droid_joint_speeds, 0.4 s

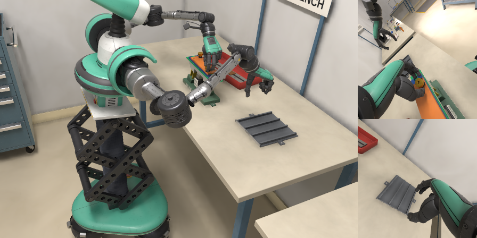R joints 93 88 -64 109 82 -74 22, 491 -410 1074, 1 0 -100, 100 -1 1, 65, tips 15 6 125, 24 86 126, 6 87 125, -10 40 66, -21 39 59. L joints 103 22 -81 89 113 -69 -32, 449 -85 1043, -1 0 -100, 14 99 0, 35, tips 16 -21 124, 24 -71 125, 6 -72 125, -9 -40 65, -21 -39 59. Torso joints 232. Base. Camera -279 -1309 1750, 35 73 -58, 91 -41 2

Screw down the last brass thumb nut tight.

[0.00, 0.00, 0.00, 0.00, 0.00, 0.00, 0.00, 0.32, 0.000, 0.000, 0.000, 0.000, 0.000, 0.000, 0.000, 0.000, 0.000, 0.000, 0.000, 0.000, 0.000, 0.000, 0.000, 0.09, -0.01, 0.08, -0.04, 0.05, -0.11, 0.06, 0.64, 0.000, 0.000, 0.000, 0.000, 0.000, 0.000, 0.000, 0.000, 0.000, 0.000, 0.000, 0.000, 0.001, 0.000, 0.003, 0.000, 0.000, 0.000, 0.000]
